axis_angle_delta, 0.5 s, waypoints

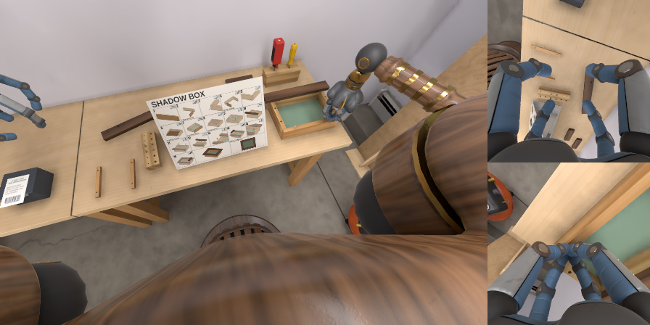R 503 -531 86, 1 0 -100, 100 1 1, 0, tips 0 -9 178, 6 0 176, -1 9 179, -10 0 179. L 594 532 303, 0 0 -100, 46 89 0, 88, tips 0 54 179, 53 0 179, 0 -54 179, -54 0 179. Base. Camera 90 -12 744, 41 -11 -91, -26 -97 0

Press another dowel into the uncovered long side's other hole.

right position: 0.0 0.0 -0.8; rotation: 0.73 0.68 0.13 0.4; thumb: 0.0 -0.1 0.1; index: 0.3 0.2 0.2; middle: 0.1 0.0 0.0; ring: 0.0 0.0 0.0
left position: 0.2 -0.2 0.0; rotation: 0.87 0.49 0.05 0.1; gripper: 8.8; index: 0.0 0.0 0.0; middle: 0.0 0.0 0.0; ring: 0.0 0.0 0.0
base: 0.0 0.0 0.0
